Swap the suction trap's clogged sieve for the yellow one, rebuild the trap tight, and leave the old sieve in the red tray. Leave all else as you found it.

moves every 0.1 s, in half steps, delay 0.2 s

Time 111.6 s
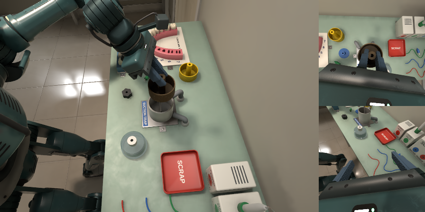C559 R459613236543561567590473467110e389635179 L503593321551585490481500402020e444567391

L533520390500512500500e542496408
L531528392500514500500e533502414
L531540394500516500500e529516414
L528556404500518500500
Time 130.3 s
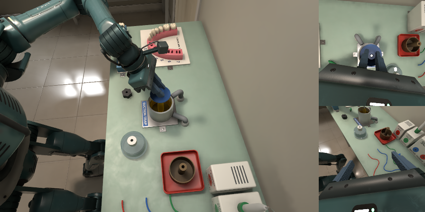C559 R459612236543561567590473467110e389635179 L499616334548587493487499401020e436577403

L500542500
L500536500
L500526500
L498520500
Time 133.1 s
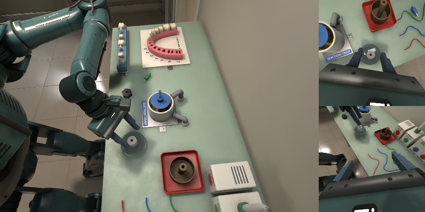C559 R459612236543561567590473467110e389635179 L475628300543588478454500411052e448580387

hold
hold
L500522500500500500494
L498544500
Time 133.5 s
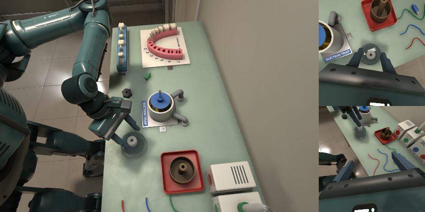C559 R459613236543561567590473467110e389635180 L476628300542588478454500411052e448580387

L498548500
L500534500
L500518500
hold
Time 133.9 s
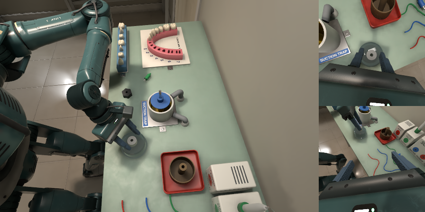C559 R459612236543561567590473467110e389635180 L475636300542588478454500411046e448585387

hold
L500500500500500500460
L500500500500500500460
L500500500500500500460
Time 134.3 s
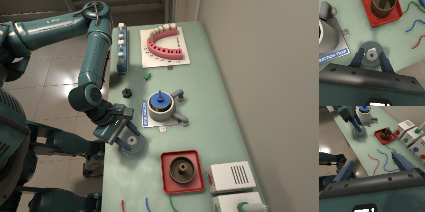C559 R459612236543561567590473467110e389635180 L475637300542588478454500411043e448586387

L500500500500500500466
hold
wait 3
L500470500500498500500
L502436502500494500500
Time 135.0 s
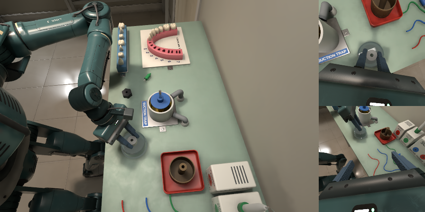C559 R459612236543561567590473467110e389635180 L475637300542588478454500411028e448586387

L504406504500490500500
L507394510500488500500e498434498
L515388519500484500500
L522392531500482500500
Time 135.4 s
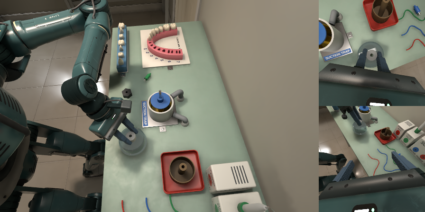C559 R459613236543561567590473467110e389635180 L476620301544588481460500408028e448576387

L535404548500480500500
L546420565500480500500
L555442582500480500500
L561462590500482500500
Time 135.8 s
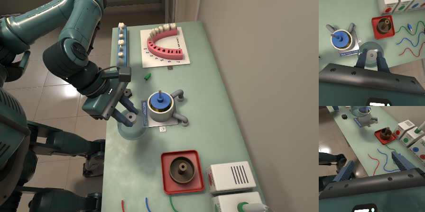C559 R459612236543561567590473467110e389635179 L483600311546588487472500404028e444566390

L564484594500482500500
L563504592500484500500
L546540567500490498500
L526568536500494498500
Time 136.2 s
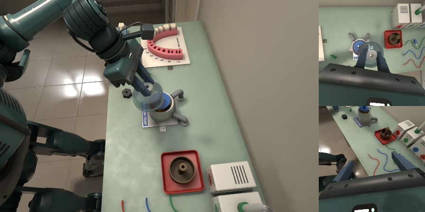C559 R459612236543561567590473467110e389635179 L495596330546588492485499401028e438567399

L509568513
L502546502
L498522500
L498508500
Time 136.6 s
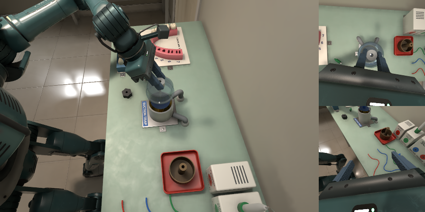C559 R459613236543561567590473467110e389635179 L499608334547588493487499401028e437574402

hold
hold
L500504498
L500510498
L500518498
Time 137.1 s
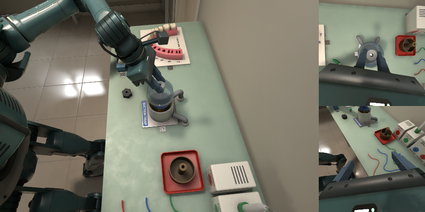C559 R459612236543561567590473467110e389635179 L499609334547588493487499401028e437575402

L500524500
L500526500e498508504
L498526500e496504506
L498516500
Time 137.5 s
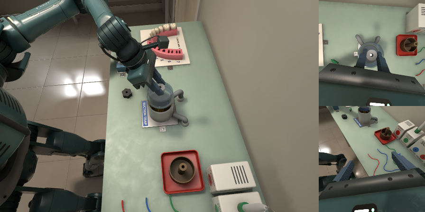C559 R459612236543561567590473467110e389635180 L499613334547588493487499401028e437576403

L500506500
hold
hold
L500510500
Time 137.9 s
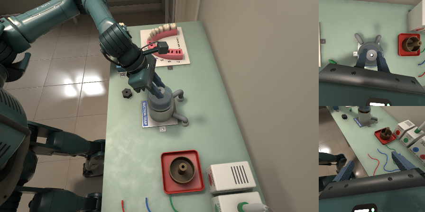C559 R459612236543561567590473467110e389635179 L499616334547588493488499401028e436577403

L500518500
L500522500
L500516500
L500510500
hold
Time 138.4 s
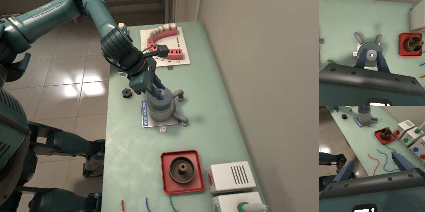C559 R459612236543561567590473467110e389635179 L499619334547588493488499401028e436578403

hold
L500502500500500502515
hold
hold
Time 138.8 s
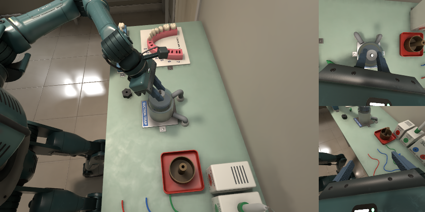C559 R459613236543561567590473467110e389635179 L499620334547588494488499401038e437578403

L500500500
L500484502
L500458502498496502500
L490440507498486506500
